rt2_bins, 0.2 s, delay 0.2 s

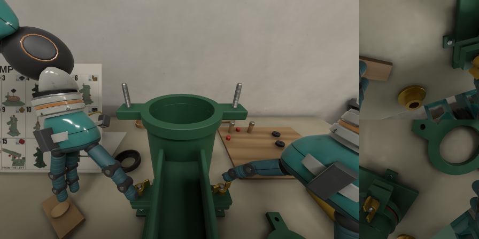R 287 -130 84, -1 31 -95, -88 -46 -14, 126, tips 0 -79 143, 12 74 147, -12 74 147. L 339 156 77, -30 -20 -93, -19 -95 26, 126, tips 0 79 144, 12 -74 147, -12 -74 147. Base. Head 0 30. Camera 199 0 310, 87 0 -50, 0 -100 0

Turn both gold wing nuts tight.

0 120 129 128 128 128 128 0 128 129 129 128 128 128 128 128 128 137 128 128 128 128 128 0 128 127 128 128 128 128 128 128 128 128 128 128 128 128
